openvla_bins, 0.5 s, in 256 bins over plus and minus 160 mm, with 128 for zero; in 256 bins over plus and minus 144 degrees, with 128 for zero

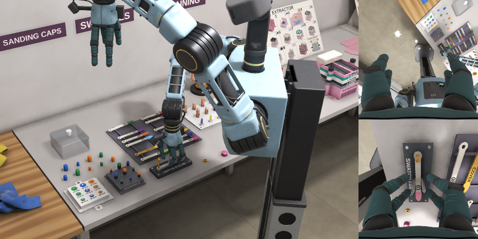R -31 146 1827, -3 83 55, -59 -46 67, 32, tips 19 -24 131, 19 24 131, -19 24 131, -19 -24 131. L -190 -183 1264, -3 84 55, 8 -54 84, 112, tips 19 66 131, 19 -66 131, -19 -66 131, -19 66 131. Base. Camera 1168, 3 -84 -55

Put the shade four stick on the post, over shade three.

153 83 175 128 129 129 74 128 128 128 128 128 128 128 128 128 128 128 128 128 128 128 128 128 128 255 128 128 128 128 128 128 128 128 128 128 128 128 128 128 128
